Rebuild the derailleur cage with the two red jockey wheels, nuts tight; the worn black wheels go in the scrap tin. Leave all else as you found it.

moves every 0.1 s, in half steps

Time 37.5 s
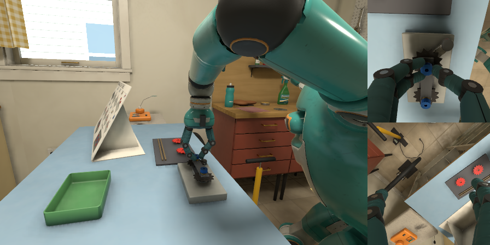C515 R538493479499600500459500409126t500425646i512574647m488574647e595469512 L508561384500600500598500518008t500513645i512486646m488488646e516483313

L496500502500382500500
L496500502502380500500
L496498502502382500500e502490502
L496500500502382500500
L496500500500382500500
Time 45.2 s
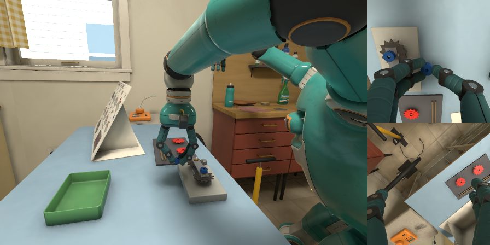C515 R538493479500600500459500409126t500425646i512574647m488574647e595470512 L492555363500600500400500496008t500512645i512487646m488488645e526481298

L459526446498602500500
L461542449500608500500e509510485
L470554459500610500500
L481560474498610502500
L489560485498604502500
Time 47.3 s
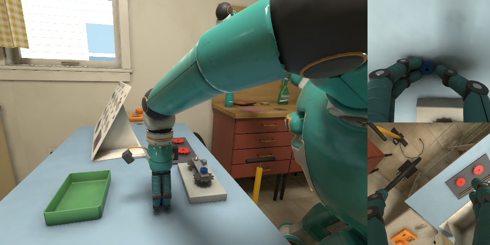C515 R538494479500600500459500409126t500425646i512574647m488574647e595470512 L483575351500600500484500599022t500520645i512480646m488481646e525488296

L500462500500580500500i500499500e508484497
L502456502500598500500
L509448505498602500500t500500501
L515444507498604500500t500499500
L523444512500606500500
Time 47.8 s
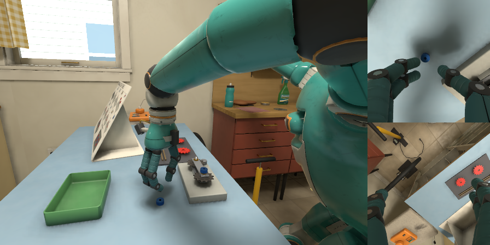C515 R538493479500600500459500409126t500425646i512574647m488574647e595470512 L485562352500600500567500575026t500523646i512479646m488479646e528485294

L536452517500606500500m500500501
L546466522498604500500
L553478525498606500500e506492497
L555490527500606498500e504490500
L557500527500604498500
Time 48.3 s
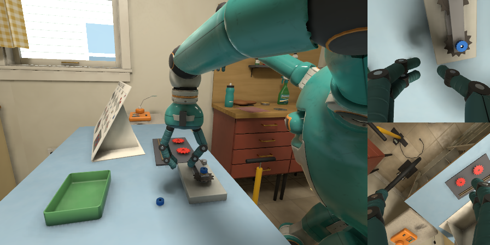C515 R538493479500600500459500409126t500425646i512574647m488574647e595470512 L496553357500600500600500492025t500522645i512479646m488479647e530483292

L557506527498604500500
L553508525498604500500
L540514520500588498500
L529520513500568498500
L515514507500536500500
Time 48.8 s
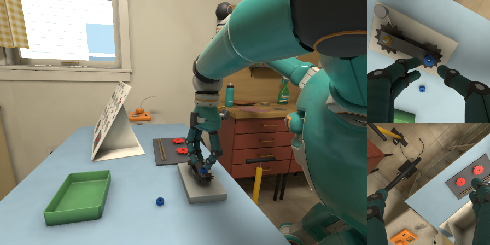C515 R538493479500600500459500409126t500425646i512574647m488574647e595470512 L510556364500600499551499414025t500522645i512479646m488479647e529484293

L504504504500512500500
hold
hold
L500510498500502500500
L502520496500506500500
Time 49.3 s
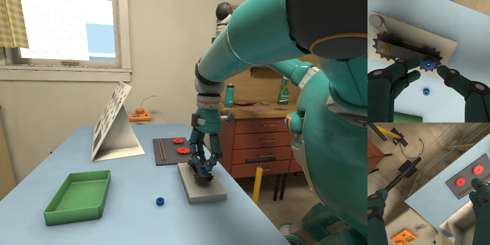C515 R538493479500600500459500409126t500425646i512574647m488574647e595470512 L511558364500600499545499411025t500522645i512479646m488479647e528484294

L502522496500506500500e500500500
L500516498500506500500e500496500
L500508500
hold
hold
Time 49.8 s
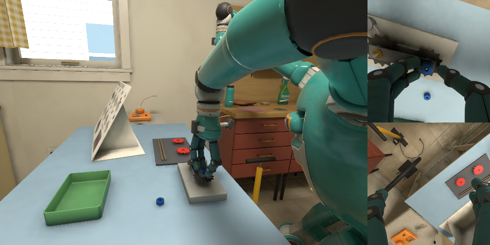C515 R538493479500600500459500409126t500425646i512574647m488574647e595469512 L511561364500600499542499409025t500522645i512479646m488479647e528484294

hold
Lt500496500i500504500m500505499
Lm500505499
Lt500496500i500504500m500505500
Lt500496500i500504500m500504500
Lt500496500i500504500m500504500
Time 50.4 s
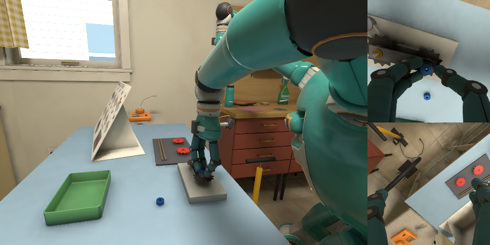C515 R538493479500600500459500409126t500425646i512574647m488574647e595469512 L511561364500600499542499409015t500516645i512484646m488485646e528484294

Lt500496500i500504500m500505500
L502502500t500496500i500499500
L502502500500496500500t500494498i500505498m500504498
L502500500502472500500t500480490i500517493m500515493
L502500502502444500500t500475485i500522490m500520490
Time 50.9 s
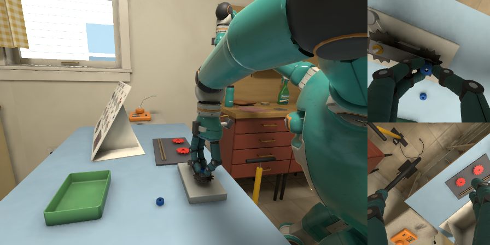C515 R538493479500600500459500409126t500425646i512574647m488574647e595469512 L511561364500600500555500416007t500512644i512486646m488488646e528484294

L502500502500416500500
L502498502500394500500t500476486i500520491m500521490
L500498502502382500500t500473484i500522490m500525488e500494504
L500498502502380500500t500470481i500525488m500527486
L498498504502380500500t500467478i500527486m500530484
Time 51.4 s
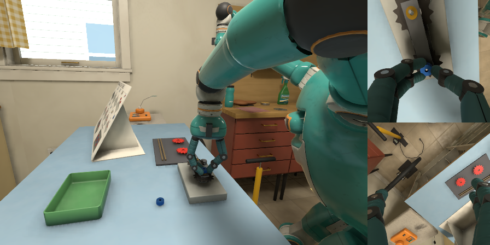C515 R538493479500600500459500409126t500425646i512574647m488574647e595469512 L512561364500600500600500503006t500511644i512488646m488488646e528484294

L498500502502380500500i500527485m500529484
L498498502502382500500
L498498502500382498500i500527486e498494504
L496498502500382498500
L496498500502382500500
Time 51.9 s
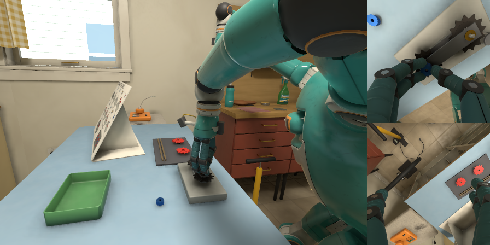C515 R538494479500600500459500409126t500425646i512574647m488574647e595470512 L512561365501600500550500586006t500511644i512488646m488489646e527484295

L496498500502382500500
L496498500500382500500t500468479i500526486m500527485e500494502
L498498498500382500500
L498498498502382500500
L498500496502380500500
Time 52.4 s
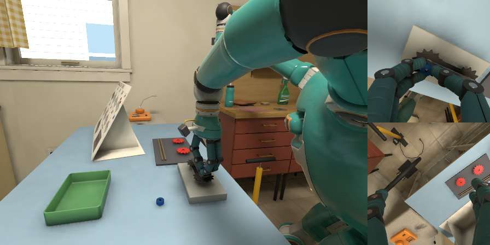C515 R538493479500600500459500409126t500425646i512574647m488574647e595470512 L511561365500600501435500576006t500511644i512488646m488489646e528484295

L498498496500382500500e502494500
L500498496500382500500
L500498496500382500500
L500498496502382500500
L502498496502382500500e506494495
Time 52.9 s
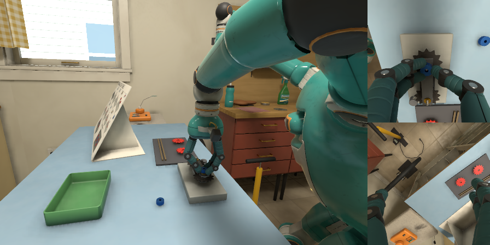C515 R538493479500600500459500409126t500425646i512574647m488574647e595470512 L510561364500600500403500475006t500511644i512488646m488489646e528483295

L502498496500382500500
L502498498500380500500
L502498498500382500500
L504498498502390500500
L502498500500432500500e502494500
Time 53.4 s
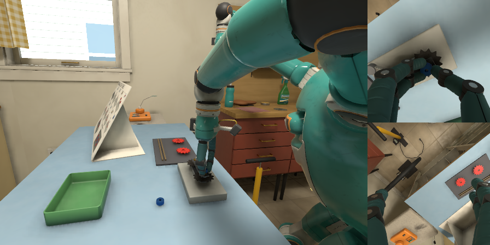C515 R538494479500600500459500409126t500425646i512574647m488574647e595470512 L511561364500600500473500404006t500511644i512488646m488489646e528483294

L500498500500476500500
L500498500
hold
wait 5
Lt500483491i500514494m500515493
L500496500500504500500t500499500i500501500m500501500
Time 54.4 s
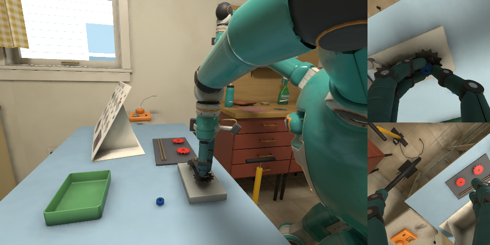C515 R538493479500600500459500409126t500425646i512574647m488574647e595470512 L511561364500600500477500403006t500512644i512488646m488489646e529483294

L500498500498526500500t500501500i500499500m500499500
L500498500498556500500t500502500i500498500m500498500
L500498500500586500500t500503499i500497499m500497499
L498500502500608500500
L498502502498616500500m500498499e496498504
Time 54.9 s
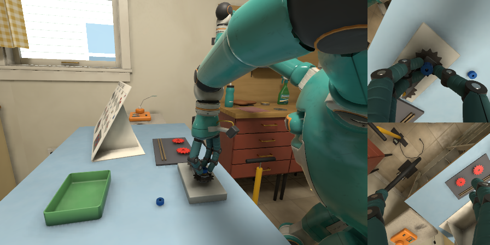C515 R538493479500600500459500409126t500425646i512574647m488574647e595470512 L511561364500600500425500433015t500516644i512483646m488485646e528483294

L498500502498618500500m500499500
L500500502500618500500
L502500502500618500500t500501501m500499501
L500500502500618502500e500496502
L500500504500618502500
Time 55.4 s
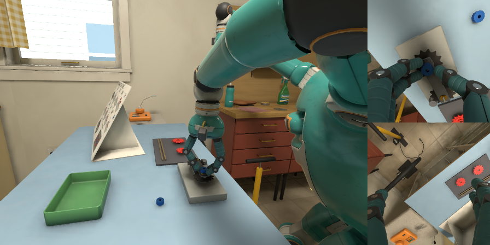C515 R538493479500600500459500409126t500425646i512574647m488574647e595470512 L510561365500600501407500538017t500517645i512483646m488483646e528483295

L502500504498618500500t500501500i500499500m500499500
L504500502498618500500t500502500i500499501
L502500500500620500500m500499500
L502500500500618500500t500502501i500499501e502498500
L504500500498616500500m500499500
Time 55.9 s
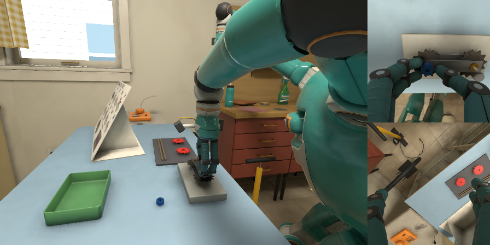C515 R538494479500600500459500409126t500425646i512574647m488574647e595470512 L511561365500600501483500599020t500519645i512482646m488482646e528483295

L504498500498618500500
L502500498500618500500
L502502498500620500500e502498498
L502500498500618500500
L502500498500618500500
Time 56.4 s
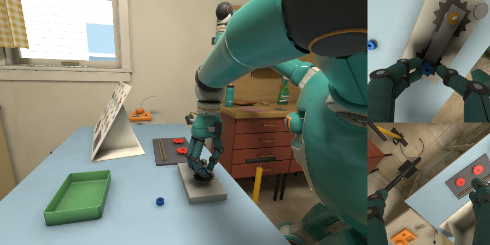C515 R538493479499600500459500409126t500425646i512574647m488574647e595469512 L512561365501600500587500549021t500520646i512482647m488481646e528484294

L500500496498618500500
L500500496498618502500
L500500498500618500500e502496502
L498500498500618500500
L496498498500618500500
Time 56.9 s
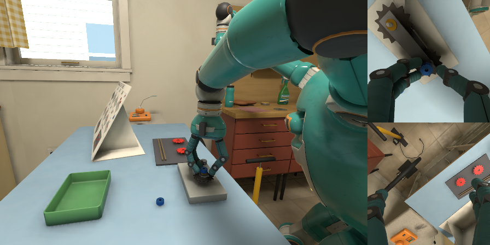C515 R538494479500600500459500409126t500425646i512574647m488574647e595470512 L512561364500600500582500443021t500520646i512482647m488481646e528484294

L498500498498610500500
L500500498498568500500
L500500500500526500500
hold
hold
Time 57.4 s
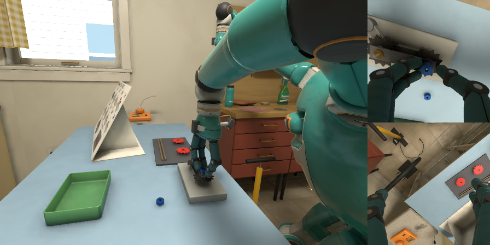C515 R538493479500600500459500409126t500425646i512574647m488574647e595470512 L511561364500600500541500409021t500520646i512482647m488481646e528485293

hold
hold
hold
L500502500
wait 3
Lt500495500i500505500m500504500
hold
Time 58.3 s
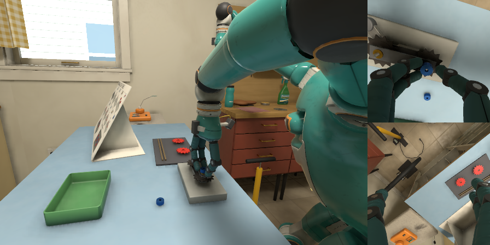C515 R538493479500600500459500409126t500425646i512574647m488574647e595470512 L511561364500600500541500409018t500518646i512483647m488483646e528485293

Lt500495500i500505500m500504500
Lt500495500i500502500m500504500
Lt500495500i500500499m500504501
L500500500500494500500t500499500m500504501
L500500500500472500500t500496498i500505499m500503499
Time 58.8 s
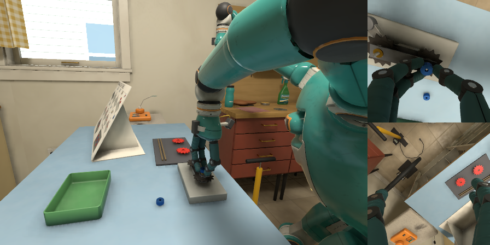C515 R538493479500600500459500409126t500425646i512574647m488574647e595470512 L511561364500600500546500411011t500514646i512485646m488486648e528485293

L502500500500444500500t500492496i500509498m500505497
L502500502500414500500t500490495m500506496e498496504
L502500502500392500500t500490496i500509497m500507497
L502500502502384500500m500508497
L500500502502382500500t500489496i500510497m500508497e500496502
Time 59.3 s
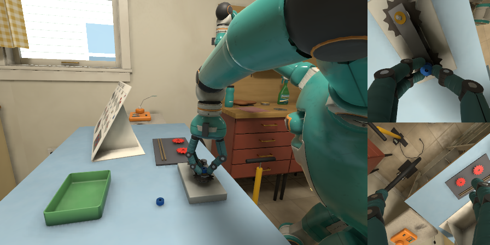C515 R538493479500600500459500409126t500425646i512574647m488574647e595470512 L512561364500600500598500482009t500513645i512486647m488487646e528485294

L500500502502382500500t500488495i500511496m500509496
L500498504500382500500t500487494
L498500502500380500500
L498500502502382500500e500494504
L498498502502382500500
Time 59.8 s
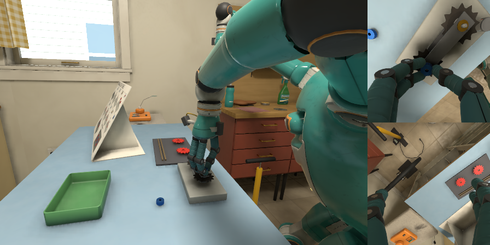C515 R538494479500600500459500409126t500425646i512574647m488574647e595470512 L512561365500600500568500573008t500513645i512487647m488488646e528484295

L498498502502382500500
L498500500500382500500
L498500500500382500500e500494500
L496498498502382500500
L498498498502382500500
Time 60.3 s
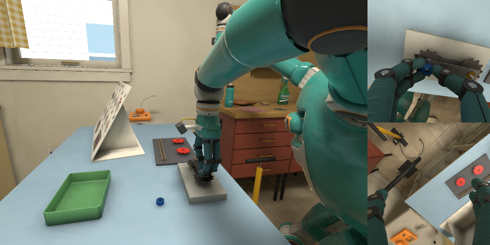C515 R538493479500600500459500409126t500425646i512574647m488574647e595470512 L511561365500600501454499589008t500513645i512487647m488488646e528483295

L498500498500382498500
L498500498500382498500e500496500
L500498496502382500500
L500498496502380500500
L500500496500382500500
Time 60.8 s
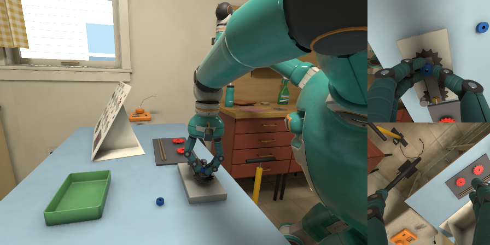C515 R538493479500600500459500409126t500425646i512574647m488574647e595470512 L510561365500600500400500497008t500513645i512487647m488487646e528483294

L502500496500380500500e502494502
L502500498500382500500
L502498498502382500500
L502498498502382500500
L504500498502390500500
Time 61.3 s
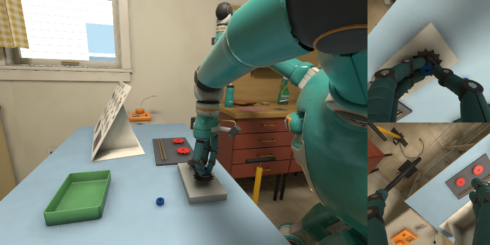C515 R538493479500600500459500409126t500425646i512574647m488574647e595470512 L511561364500600500458500409008t500512645i512487647m488487646e528483294

L502500498500430500500e502494500
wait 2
L500498500500500500500
hold
Lt500491496i500508497m500507497
Lt500497499i500503499m500502499
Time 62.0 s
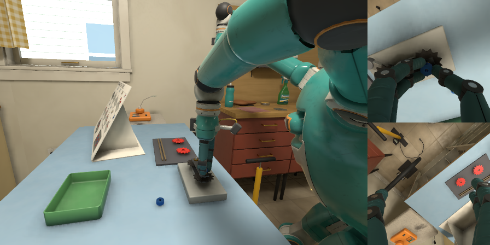C515 R538493479500600500459500409126t500425646i512574647m488574647e595470512 L511561364500600500478500403008t500513645i512487647m488487646e529482294

L500500500500504500500t500501500i500499500m500499500
L500500500500528500500t500502500i500498500m500498500
L500500500500556500500t500503500i500497500m500497500
L498500500500586500500t500504500i500496500m500496500
L498500502498606500500m500496500
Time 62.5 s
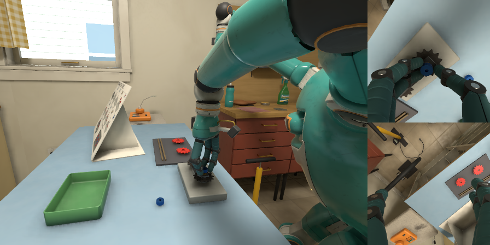C515 R538493479500600500459500409126t500425646i512574647m488574647e595470512 L511561364500600500433500426017t500517646i512483647m488483646e529483294

L498500502498616500500e496500504
L498500504500618500500t500502500m500499500
L500500504500620500500
L500500502500620500500e500496502
L500500502500618500500
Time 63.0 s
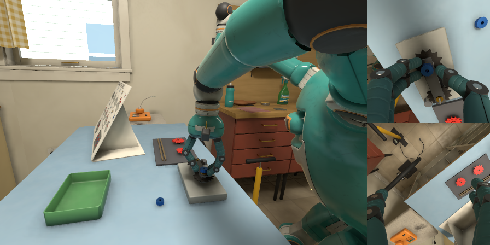C515 R538494479500600500459500409126t500425646i512574647m488574647e595470512 L510561365500600501404500528021t500519646i512481647m488481646e528483295

L502500502498618502500
L502500502498618502500
L502500502500616500500
L502500502500618500500e500498502
L504500500498618500500
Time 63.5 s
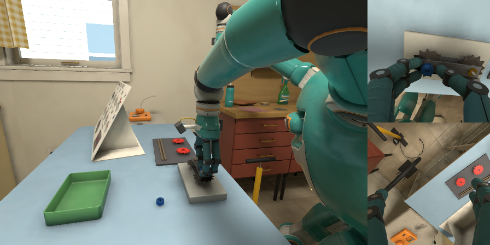C515 R538493479500600500459500409126t500425646i512574647m488574647e595470512 L511561365500600501472500596021t500519646i512481647m488481646e528483295

L504500500498618500500
L502500500500620500500
L502500498500618500500e504498496
L502500498498618500500
L502500498498618500500
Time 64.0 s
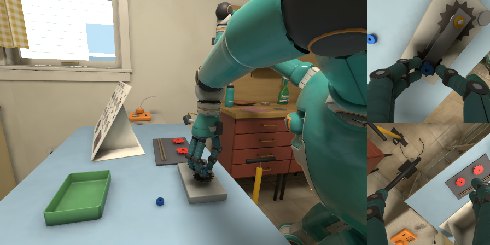C515 R538493479500600500459500409126t500425646i512574647m488574647e595470512 L512561365500600500581500558021t500519646i512481647m488481646e528484295

L502500498500618500500
L500500498500618500500
L500500496498618500500e502496500
L500500496498618500500
L498498498500618500500
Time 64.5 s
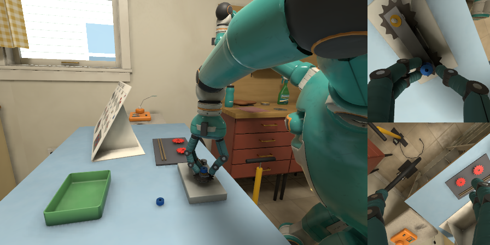C515 R538493479500600500459500409126t500425646i512574647m488574647e595470512 L512561364500600500588500452021t500519646i512481647m488481646e528484294

L498500498500616500500
L498502498498610500500
L498500500498568500500
L500500500500524500500
hold
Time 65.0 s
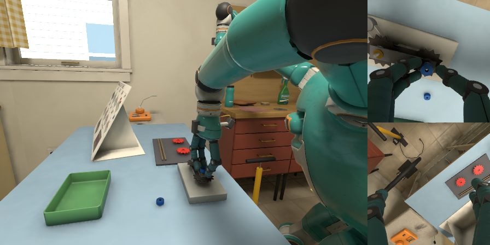C515 R538493479500600500459500409126t500425646i512574647m488574647e595470512 L511561364500600500542500409021t500519646i512481647m488481646e528485293

hold
Lt500496500i500505500m500503501
Lt500495500i500506500m500504501
Lt500495500m500504500
Lt500495500i500506500m500506500
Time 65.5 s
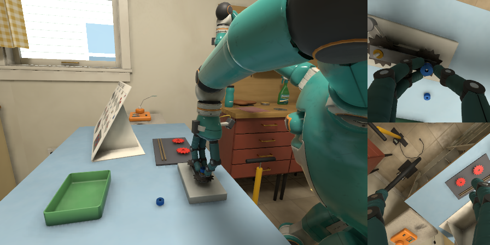C515 R538493479500600500459500409126t500425646i512574647m488574647e595470512 L511561364500600500542500409013t500515646i512485647m488485647e528485293

Lt500495500i500501500m500506500
L500500500500496500500t500499500i500502499m500501500
L500500500500472500500t500495497i500506497m500504498e500492502
L500500500500444500500t500491495i500509496m500507496
L502500500500416500500
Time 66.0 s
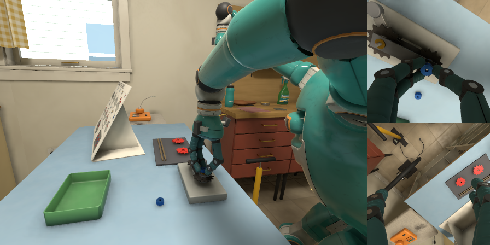C515 R538493479500600500459500409126t500425646i512574647m488574647e595469512 L512561364500600500567500425009t500513645i512487647m488487646e528484294

L502500502502392500500t500491496i500509497
L500498502502382500500t500490496m500507497
L500498502502382500500t500489496i500510497m500508497e500494504
L500500502500382500500t500488495i500511496m500509497
L500498502500382500500t500487495
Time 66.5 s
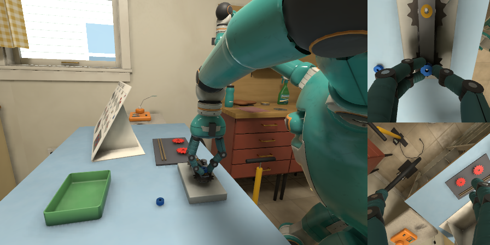C515 R538493479500600500459500409126t500425646i512574647m488574647e595470512 L512561365500600500597500526008t500513645i512488647m488487646e528484294

L498498502502382500500
L498500502502382500500e500496502
L498500502502382500500
L498498500502382500500
L498500500502380500500
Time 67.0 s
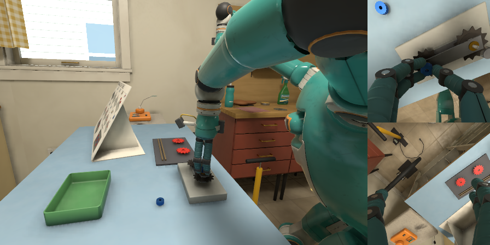C515 R538493479500600500459500409126t500425646i512574647m488574647e595470512 L511561365500600501519499598008t500513645i512488647m488488646e528484294

L498500500500382498500e498494504
L498498498500384498500
L498500498500384500500
L498500498500382500500
L498500498502380500500e502496500
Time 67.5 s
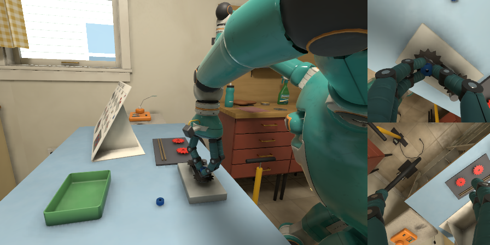C515 R538493479500600500459500409126t500425646i512574647m488574647e595470512 L511561365500600500420500560008t500513645i512488647m488488646e528484295

L498500496502382500500
L500498496500380500500
L500500496500382500500
L500500498500382500500e502494500
L502498498502382500500
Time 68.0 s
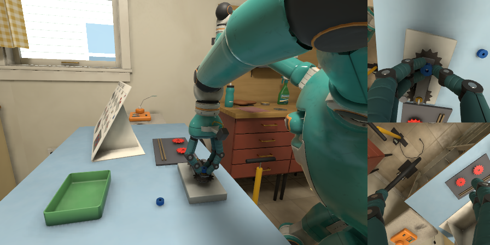C515 R538494479500600500459500409126t500425646i512574647m488574647e595470512 L510561364500600500411500454008t500513645i512488647m488487646e528483295

L502498498502382500500
L502500498500382500500
L502500498500390500500
L502500498500432500500
L500500500500476500500e500494502
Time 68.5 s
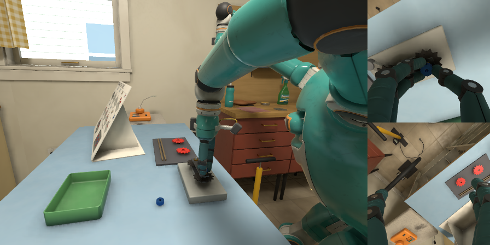C515 R538493479500600500459500409126t500425646i512574647m488574647e595470512 L511561364500600499477499403008t500512645i512488647m488487646e528483294

hold
hold
Lt500490496i500508497m500507497
L500500500500504500500t500497499i500503499m500502499
L500500500500528500500t500501500i500499500m500499500
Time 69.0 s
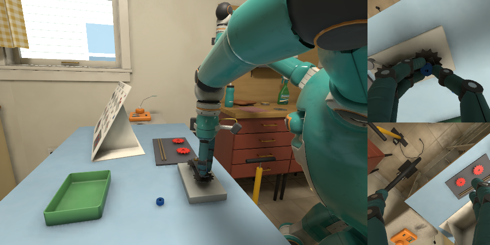C515 R538493479500600500459500409126t500425646i512574647m488574647e595470512 L511561364500600500474499403009t500513646i512487647m488487647e528482294

L498500500500556500500t500502500i500498500m500498500
L498500500500586500500t500503500i500497500m500497500
L498500500500608500500t500504500i500496500m500496500
L498500502498616500500t500505499i500496499m500494500e498496504
L498500504498618500500t500504500
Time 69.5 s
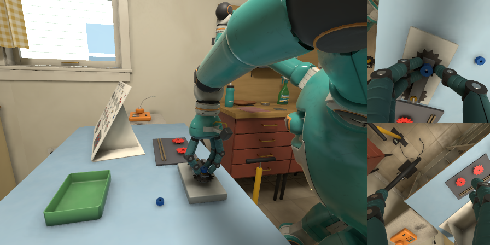C515 R538493479500600500459500409126t500425646i512574647m488574647e595470512 L510561364500600500412500452018t500518646i512482647m488482647e528483294

L500498504498618500500t500502500i500499500m500499500
L500500502500618500500
L500500502500620500500e500498500
L502500502500618500500
L502500504498618502500
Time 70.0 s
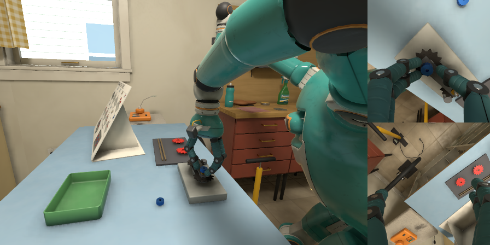C515 R538493479500600500459500409126t500425646i512574647m488574647e595470512 L511561365500600501425500566022t500520646i512481647m488481647e528483295

L502502502498618500500
L502500502500620500500e500498502
L504500500500618500500
L504498500500618500500
L502500498498618500500
